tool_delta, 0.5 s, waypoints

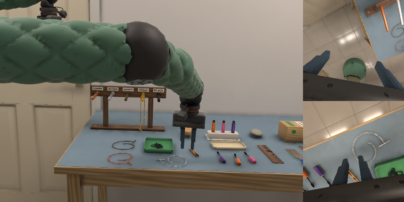R 141 403 1021, 0 100 0, -99 0 17, 24. L -418 82 1277, 0 100 0, 77 0 -63, 110. Camera 469, 1 23 97, 100 -3 0

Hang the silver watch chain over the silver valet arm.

R500500557 L500500500
